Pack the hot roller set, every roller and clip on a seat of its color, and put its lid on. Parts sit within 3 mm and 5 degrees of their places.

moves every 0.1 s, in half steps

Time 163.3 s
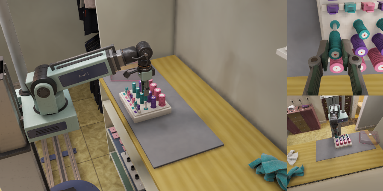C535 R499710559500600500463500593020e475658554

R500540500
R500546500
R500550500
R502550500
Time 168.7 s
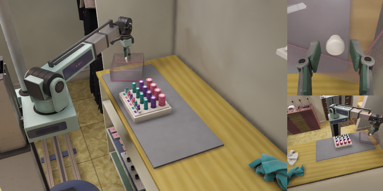C535 R470721678500600500463500593047e457666656

R500514500
hold
R500502500500500502474
hold
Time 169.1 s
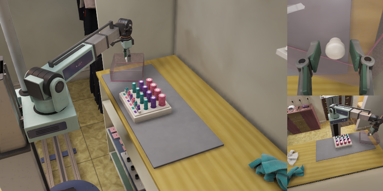C535 R470723678500600500463500593047e457668656

hold
hold
hold
hold
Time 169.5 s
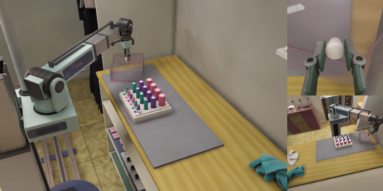C535 R470723678500600500463500593029e457667656

R500498502
R500482502
R500460502
R500426500
R500400498
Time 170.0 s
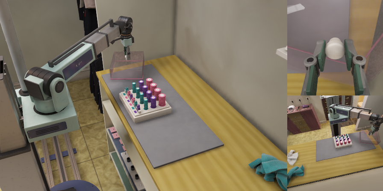C535 R470718678500600500463500593029e457663657

R500384494
R503382486500498500500
R510400460500494500500
R517424431500490500500
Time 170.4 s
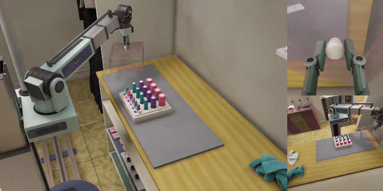C535 R470700676500600500462500592029e458648655

R525452403500488500500
R529472389500486500500
R529484383500486498500
R530488381500486498500
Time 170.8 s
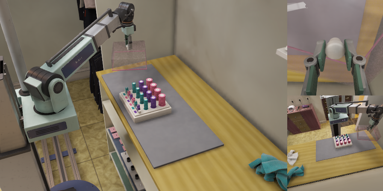C535 R475694660500600500455499589029e461643640

R530490379498486500500
R532488379498486500500
R532488381498486500500
R532488381500486500500
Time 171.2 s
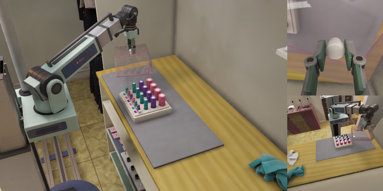C535 R480692641500600500448500586029e464642623

R530490381500484500500
R530490379500484500500
R530488379498486500500
R530488379498486498500
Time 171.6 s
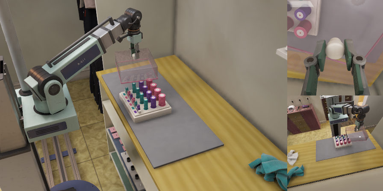C535 R486690622499600501441499581029e468641606

R530488381498486498500
R530490381500486500500
R530488381500486500500
R532490381500486500500
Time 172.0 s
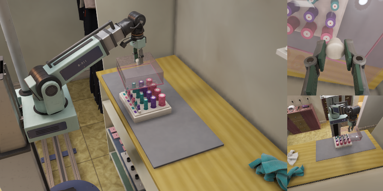C535 R491689603500600501435499576029e471640590

R532492381498486500500
R529498387498486500500
R522516413498490500500
R513530445
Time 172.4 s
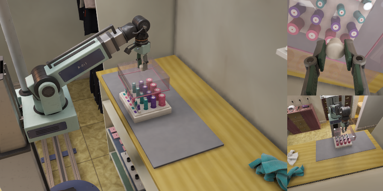C535 R496689585499600501429499570029e475640575

R505530474498496498500
hold
hold
R500500500500500500500
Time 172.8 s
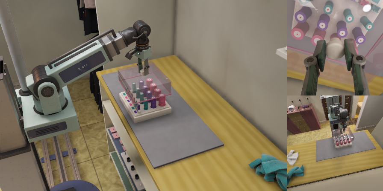C535 R497693582500600500428500569029e475644573

hold
hold
R500516500
R500536500500502502500
R500560500
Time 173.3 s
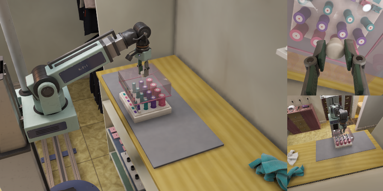C535 R497696582500600500428500570029e475645573

R500574500
R500574500500500500500
R500568500
R500552500
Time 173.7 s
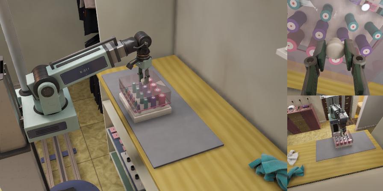C535 R497708582499600500428500570029e475655572

R500540500
R500530500
R500524500
R500516500
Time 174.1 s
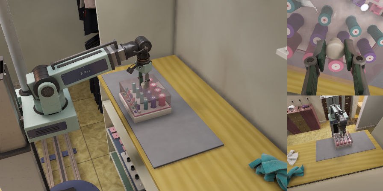C535 R497713582499600500428500570029e475660572

hold
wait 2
R500504500500500500516
hold
hold
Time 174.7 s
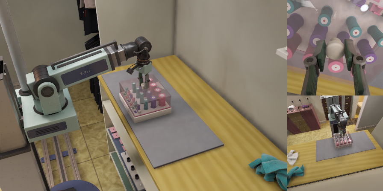C535 R497713582499600500428500570035e475661572

hold
hold
hold
R500492500
R500476500
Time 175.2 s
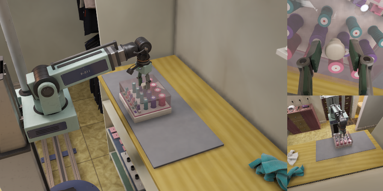C535 R497714582499600500428500570045e475661572

R500452500
R500424500
R500404500
R500392500
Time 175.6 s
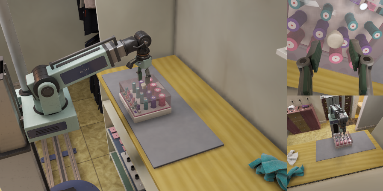C535 R497703582500600500428500570045e475653572

R500398500
R500416500
R498442500
hold
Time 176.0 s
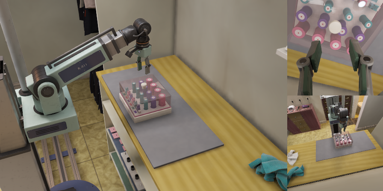C535 R497689582500600500428500570045e475641573

R500486500
R500496500
hold
hold
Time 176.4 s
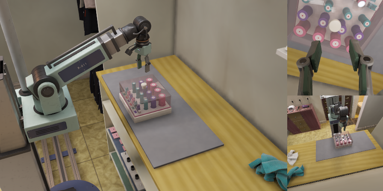C535 R497687582499600500428500570045e476639573

hold
hold
hold
hold
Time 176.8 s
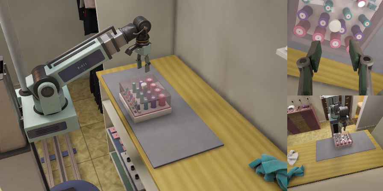C535 R497687582499600500428500570045e476639573

hold
hold
hold
hold
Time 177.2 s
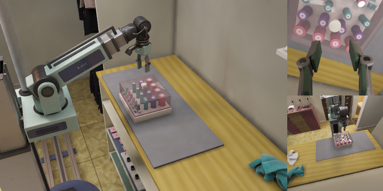C535 R497687582499600500428500570045e476639573

done
